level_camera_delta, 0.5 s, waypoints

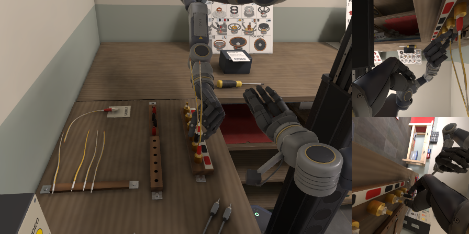R 70 427 555, -50 62 -61, 77 0 -63, 7, tips 15 31 125, 15 61 126, 7 45 63, -10 43 56, -22 42 50. L 182 297 543, -46 -46 76, -39 -66 -64, 0, tips 15 -41 123, 22 -51 126, 4 -50 125, -12 -51 122, -27 -53 109. Base. Camera 493, 2 56 83, 100 -3 0

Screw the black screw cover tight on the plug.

R497501502500400500501t500500500i500502500m500499507r500498506l500498505 L500500500t500498499i499503499m500501500r500500500l500500500 B500500500
